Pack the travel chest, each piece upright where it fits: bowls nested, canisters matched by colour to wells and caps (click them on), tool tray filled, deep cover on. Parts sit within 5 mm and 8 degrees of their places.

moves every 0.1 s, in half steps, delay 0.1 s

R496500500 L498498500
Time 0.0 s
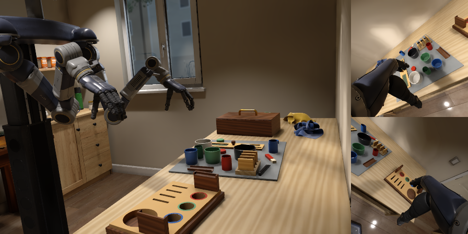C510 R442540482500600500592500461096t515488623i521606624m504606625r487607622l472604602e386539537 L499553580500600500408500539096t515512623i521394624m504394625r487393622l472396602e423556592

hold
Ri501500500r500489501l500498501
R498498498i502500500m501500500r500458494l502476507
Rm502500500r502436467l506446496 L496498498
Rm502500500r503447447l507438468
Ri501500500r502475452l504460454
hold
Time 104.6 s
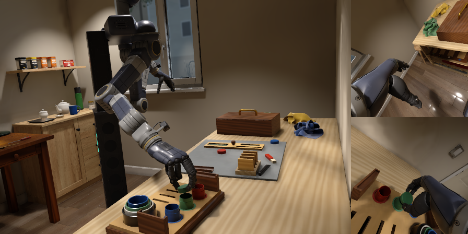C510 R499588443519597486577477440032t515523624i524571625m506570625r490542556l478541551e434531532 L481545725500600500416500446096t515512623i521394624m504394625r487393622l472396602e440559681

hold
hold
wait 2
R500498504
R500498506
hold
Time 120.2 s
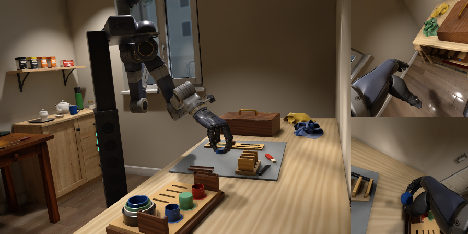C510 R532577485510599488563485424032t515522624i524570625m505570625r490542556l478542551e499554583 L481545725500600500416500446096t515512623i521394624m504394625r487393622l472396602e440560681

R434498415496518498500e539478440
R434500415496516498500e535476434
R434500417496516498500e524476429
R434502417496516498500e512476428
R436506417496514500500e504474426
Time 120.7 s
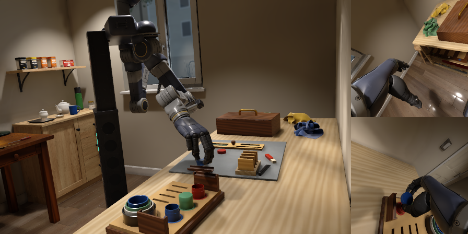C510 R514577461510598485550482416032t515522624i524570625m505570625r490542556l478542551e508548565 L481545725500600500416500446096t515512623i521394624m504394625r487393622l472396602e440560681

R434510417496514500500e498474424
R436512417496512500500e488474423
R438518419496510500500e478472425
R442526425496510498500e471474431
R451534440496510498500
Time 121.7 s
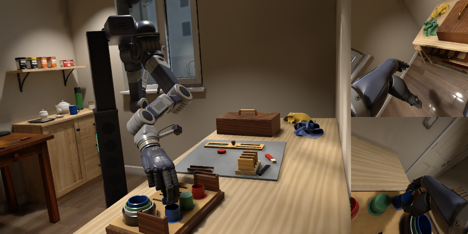C510 R489589429508598480536478409032t514522624i524570625m505570625r490542556l478542551e500537533 L481545725500600500416500446096t515512623i521394624m504394625r487393622l472396602e440560681

hold
hold
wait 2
R498498504
hold
hold
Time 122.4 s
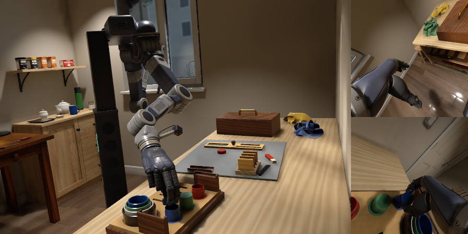C510 R489589429508598480536478409032t514522624i524570625m505570625r490542556l478542551e500537533 L481545725500600500416500446096t515512623i521394624m504394625r487393622l472396602e440560681

hold
R500500502498500500500
R502504502496500502500
R502506502
R500506500
R500504498
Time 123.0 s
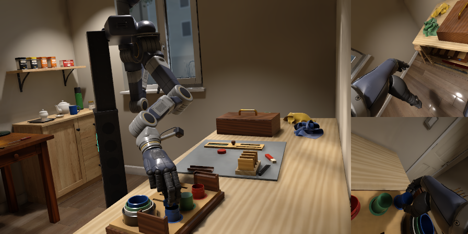C510 R490591429507597478536477410032t514522624i524570625m505570625r490542556l478542551e500538534 L481545725500600500416500446096t515512623i521394624m504394625r487393622l472396602e440560681

R500502494502500500500
R502500492508500502500
R502502492516500507500
R502502494520500509500
R500502496520500507500
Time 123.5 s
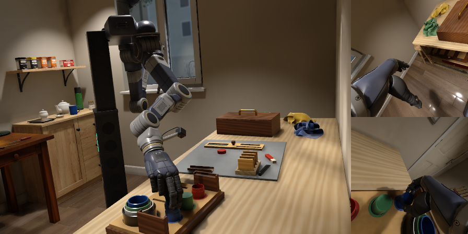C510 R491592428504599486537486408032t514522624i524570625m505570625r490542556l478542551e499536531 L481545725500600500416500446096t515512623i521394624m504394625r487393622l472396602e440560681

R498502498516500507500
R498502500512500505500
R498504502508500502500
R498506502
R498508502
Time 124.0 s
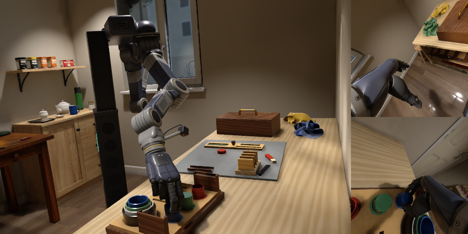C510 R491594427500600498537499407032t514522624i524570625m505570625r490542556l478542551e496531525 L481545725500600500416500446096t515512623i521394624m504394625r487393622l472396602e440560681

R498504502
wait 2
R498504502
R498510502
R498514504
R498518504
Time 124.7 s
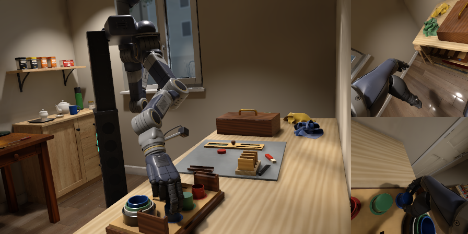C510 R491594427500600498537498407032t514522624i524570625m505570625r490542556l478542551e496531525 L481545725500600500416500446096t515512623i521394624m504394625r487393622l472396602e440560681

R500522504
R500526504
R498528504
R500502498500500500500
hold
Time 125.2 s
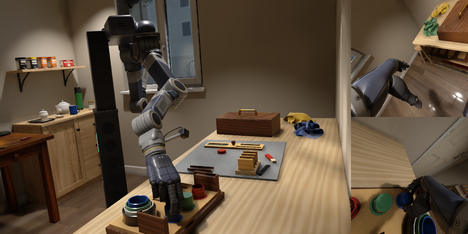C510 R491595427500600497537497407032t514522624i524569625m505570625r490542556l478542551e495531525 L481545726500600500416500446096t515512623i521394624m504394625r487393622l472396602e440560681

hold
hold
hold
hold
R498500500
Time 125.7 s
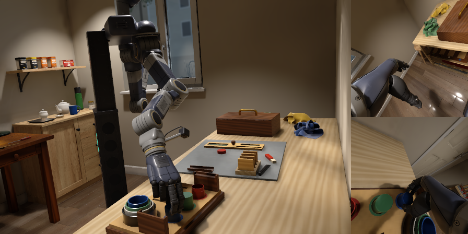C510 R491595427500600497537497407032t514522624i524569625m505569625r490542556l478542551e496531525 L481545725500600500416500446096t515512623i521394624m504394625r487393622l472396602e440560681

hold
hold
hold
R498498500
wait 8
Rt502524493i499489497m500489496
Rt500506499i500497499m500497499
Rt500499500i500501500m500501500
Rt500498500i500503500m500502500
Rt500498500i500504500m500504500
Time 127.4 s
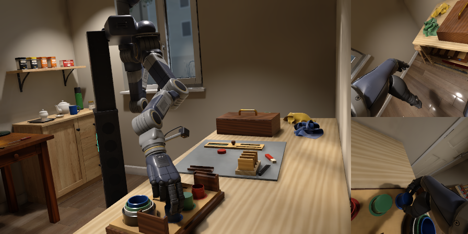C510 R491594427500600497537498407036t514519624i524570625m505570626r490542556l478542551e496531525 L481545725500600500416500446096t515512623i521394624m504394625r487393622l472396602e440560681

Rt500496500i500506500m500505500r500500501l500500501
Rt501492500i499508500m500508500r500500503l501498503
Rt501494500m501506500r500499504l501497504
Rt501498500r500498507l500499503
Rt500501500r500500504l500500502
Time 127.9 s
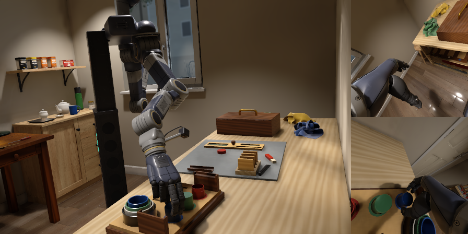C510 R491594427500600497537498407052t515512624i523579625m506579626r490542559l478540554e496531525 L481545725500600500416500446096t515512623i521394624m504394625r487393622l472396602e440560681

R498494502r500500504l500500502
R498482502r500500502
R500468504t500499500i500502500m500502500r500499503l500500502
R503456512
R507452526l501500502
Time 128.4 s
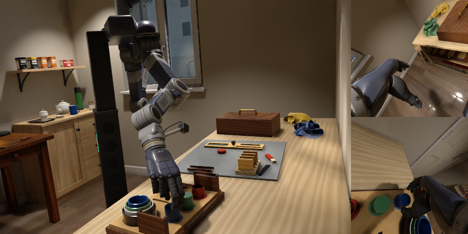C510 R491590427500600497537497407052t515513624i523580625m506580626r490540565l478540557e497531525 L481545725500600500416500446096t515512623i521394624m504394625r487393622l472396602e440560681

R517460553t500499500m500501500
R526468575
R530476590502500500500
R531482598l500499501e532538584
R533490600e522536591
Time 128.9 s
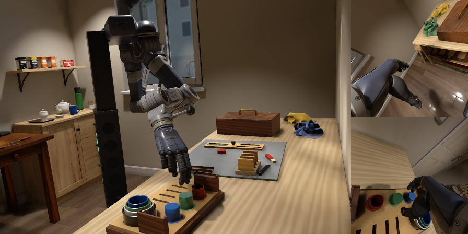C510 R498580445499600497537497407054t515512624i523581625m506582626r490540566l479540559e507538540 L481545725500600500416500446096t515512623i521394624m504394625r487393622l472396602e440560681

R535494600e507538592
R533496600
R533498600504500498500
R533498600
R533500600
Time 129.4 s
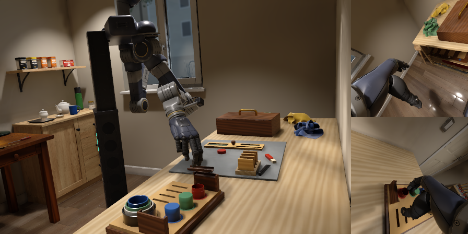C510 R508579473500600497537498407055t515512624i523581625m506582626r490540566l478539559e507549567 L481545725500600500416500446096t515512623i521394624m504394625r487393622l472396602e440560681

R531502598
R530504592504502500500e383534560
R524506575e347530521
R519504561502500500500e325518471
R519502557e339500444
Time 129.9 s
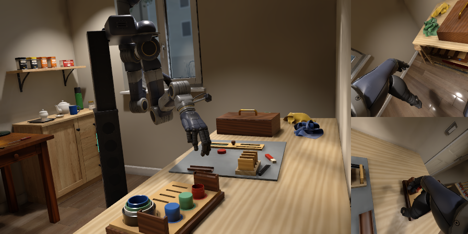C510 R517579497500600498536498407055t515512624i523581625m506582626r490540566l478539559e479559585 L481545725500600500416500446096t515512623i521394624m504394625r487393622l472396602e440560681

R523506569e376486450
R530512588e416480466
R533512598
R533510600
R533512598504500500500
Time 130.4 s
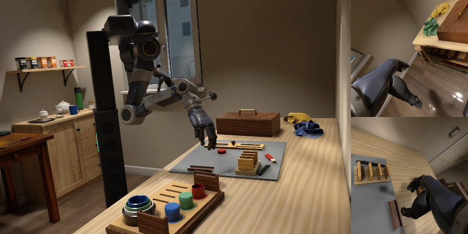C510 R525581519500600498536498407055t515512624i523581625m506582626r490540566l478539559e447556574 L481545725500600500416500446096t515512623i521394624m504394625r487393622l472396602e440560681

R533514596
R535514596
R533516596
R533520596
R533522594
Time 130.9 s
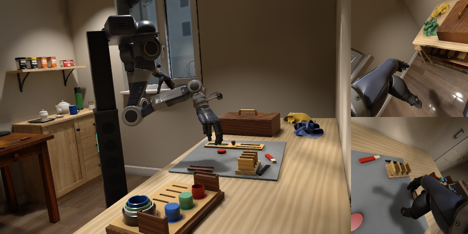C510 R535585547500600499536499407055t515512624i523581625m506582626r490540566l478539559e448556570 L481545725500600500416500446096t515512623i521394624m504394625r487393622l472396602e440560681

R534528592502500500500
R532532590
R526536577
R519538559
R512534537
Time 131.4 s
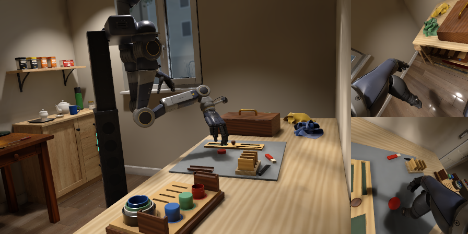C510 R544594570500600500536500407055t515512624i523581625m506582626r490540566l478539559e459559573 L481545725500600500416500446096t515512623i521394624m504394625r487393622l472396602e440560681

R505528518
R500516506
R498506500
hold
hold
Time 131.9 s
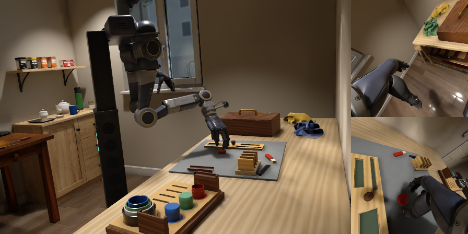C510 R545599574500600500536500407055t515512624i523581625m506582626r490540566l478539559e461559573 L481545725500600500416500446096t515512623i521394624m504394625r487393622l472396602e440560681

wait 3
R500500498
hold
hold
R498508498500502498500
R498520498t500504500i500496500m500496500
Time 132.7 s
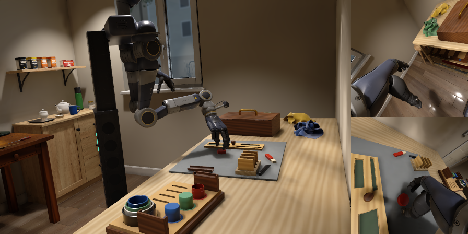C510 R545600574500600500536500407055t515512624i523581625m506582626r490540566l478539559e461559574 L481545725500600500416500446096t515512623i521394624m504394625r487393622l472396602e440560681

R498524498t500509499m500496499r500500499l501500499
R500520500t500503500i500497500m500497500r501500500l501500500
R498512500t500504500i500495500m500495500r501500500
Rt500503500r500500501
R498502500i500496500m500495500
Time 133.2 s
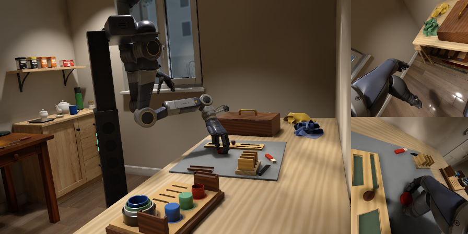C510 R545605574500600500535500406044t515518624i523576625m506576625r491540566l479539559e461559573 L481545725500600500416500446096t515512623i521394624m504394625r487393622l472396602e440560681

Rt500504500i500496500m500495500r499500500
Rt500503500i500496500m500495500
Rt500499500i500496500m500499500
Rt500508499m500496499r500500499
Rt502522494i499492498m500491496r500500497l500500498
